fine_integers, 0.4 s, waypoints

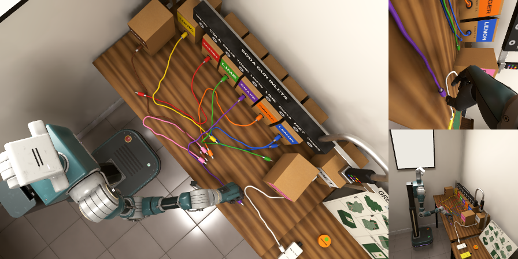R 423 -509 46, 8 -71 -70, 99 10 1, 16, tips 15 25 124, 15 69 126, 6 43 74, -10 40 66, -21 39 60. Base. Camera 390 -239 1338, 6 6 -100, 77 -63 1
42294,-50943,4550,16490,18207,-6877,1584,1509,2523,12404,1516,6898,12560,593,4315,7415,-1003,4021,6587,-2106,3905,5971,0,0,0

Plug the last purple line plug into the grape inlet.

42251,-53044,1291,16187,18112,-7031,1560,1530,2583,12406,1491,6857,12555,586,4331,7443,-1006,4019,6585,-2160,3907,5973,0,-5,-1
